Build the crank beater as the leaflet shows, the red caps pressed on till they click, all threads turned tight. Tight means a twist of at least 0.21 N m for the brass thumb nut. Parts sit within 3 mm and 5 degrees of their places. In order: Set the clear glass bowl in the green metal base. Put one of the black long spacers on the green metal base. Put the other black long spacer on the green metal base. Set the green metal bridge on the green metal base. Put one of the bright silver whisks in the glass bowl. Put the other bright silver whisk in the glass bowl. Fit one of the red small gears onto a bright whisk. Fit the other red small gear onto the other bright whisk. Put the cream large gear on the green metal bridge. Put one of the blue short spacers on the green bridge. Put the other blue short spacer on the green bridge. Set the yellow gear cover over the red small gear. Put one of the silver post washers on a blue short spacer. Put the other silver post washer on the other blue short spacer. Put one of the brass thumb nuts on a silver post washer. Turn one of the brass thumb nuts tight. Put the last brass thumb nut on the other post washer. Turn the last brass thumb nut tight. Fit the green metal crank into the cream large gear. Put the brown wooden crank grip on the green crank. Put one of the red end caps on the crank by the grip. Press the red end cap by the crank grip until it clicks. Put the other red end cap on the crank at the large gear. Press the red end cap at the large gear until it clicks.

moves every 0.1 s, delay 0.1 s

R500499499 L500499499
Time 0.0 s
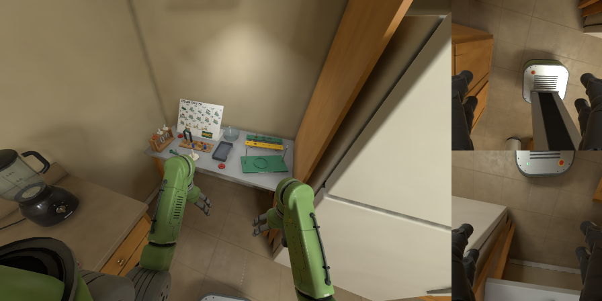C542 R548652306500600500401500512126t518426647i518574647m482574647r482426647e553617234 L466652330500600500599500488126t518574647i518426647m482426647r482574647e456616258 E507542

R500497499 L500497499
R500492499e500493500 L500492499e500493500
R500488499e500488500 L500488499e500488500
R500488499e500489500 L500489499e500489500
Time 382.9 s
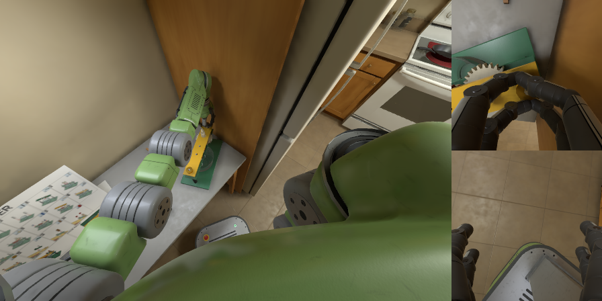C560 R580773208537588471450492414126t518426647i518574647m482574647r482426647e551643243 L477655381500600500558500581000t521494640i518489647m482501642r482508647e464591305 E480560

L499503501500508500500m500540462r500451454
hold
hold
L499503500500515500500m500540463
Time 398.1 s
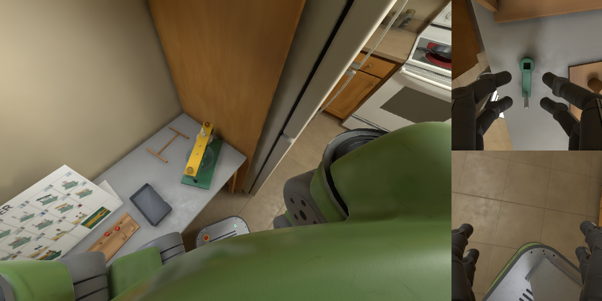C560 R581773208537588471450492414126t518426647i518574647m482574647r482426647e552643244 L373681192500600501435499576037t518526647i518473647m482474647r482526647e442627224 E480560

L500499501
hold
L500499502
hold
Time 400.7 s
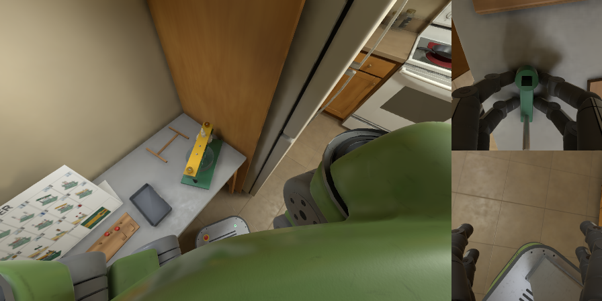C560 R581773208537588471450492414126t518426647i518574647m482574647r482426647e551643243 L373698192500600500434500575026t518521647i518479647m482484647r482516647e443633225 E480560

Lt500492498i500510497m500509497r500491497
Lt500486495i500519493m500518492r500482492
Lt500481492i500526488m500526486r500475487
L500499500m500525487r500476488
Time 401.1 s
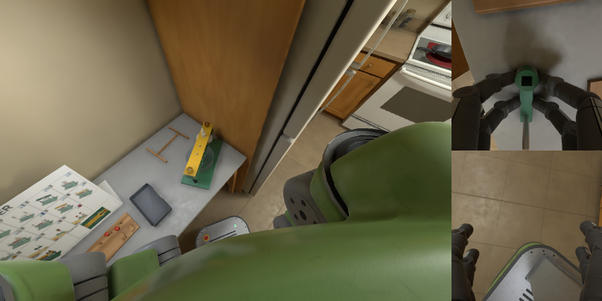C560 R581773208537588471450492414126t518426647i518574647m482574647r482426647e551643244 L373698193500600500434500575023t518519646i518480647m482486647r482514647e443633225 E480560

L500493500t500483493i500525489
L500487500m500524488
L500484501
L501485501
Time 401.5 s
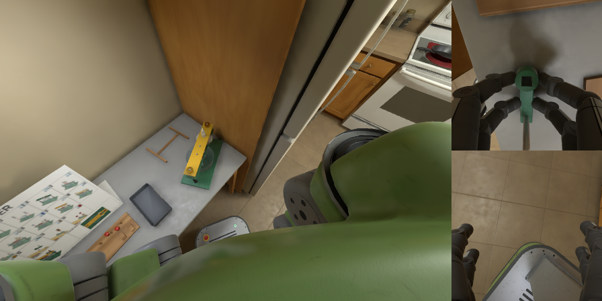C560 R581773208537588471450492414126t518426647i518574647m482574647r482426647e552643244 L373695192500600500434500575022t518519646i518481646m482486646r482514646e443632225 E480560

L501490501
hold
L500498500
hold
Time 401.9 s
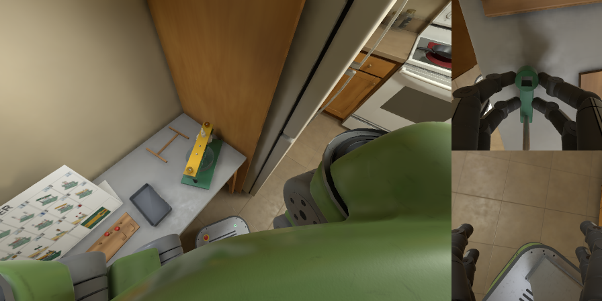C560 R581773208537588471450492414126t518426647i518574647m482574647r482426647e551643243 L373692193500600500434500575022t518519646i518481646m482486646r482514646e443631225 E480560

L500499503
L499496515500498500500
L498492529500497500500
L498488543500497500500
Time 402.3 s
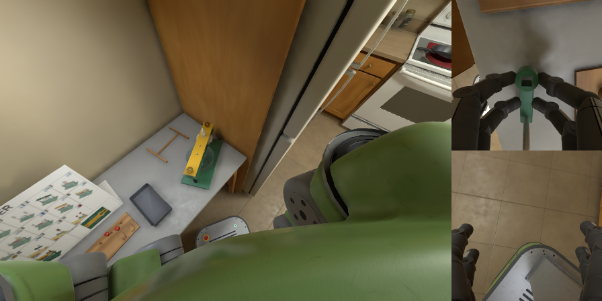C560 R581773208537588471450492414126t518426647i518574647m482574647r482426647e552643244 L373690196500600500433500574022t518519646i518481646m482486646r482514646e444631226 E480560

L499487551500496500500
L500486555501496500500
L502485555501496500500
L504485555501495500500
